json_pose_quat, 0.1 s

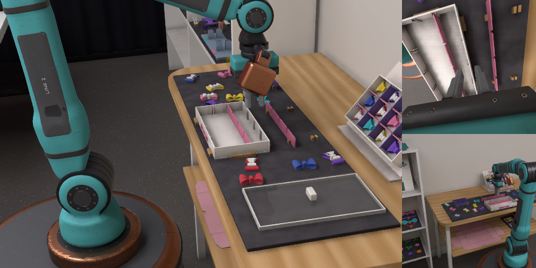R 496 113 90, 0 -1 -100, 92 40 0, 24. Camera 676 -1183 658, -22 87 -45, 97 22 -5
{"arm": {"position": [0.496, 0.113, 0.090], "rotation": [0.003, 0.548, 0.836, -0.002], "gripper": 0.024}}

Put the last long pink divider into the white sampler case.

{"arm": {"position": [0.550, 0.137, 0.078], "rotation": [0.002, 0.548, 0.836, -0.001]}}
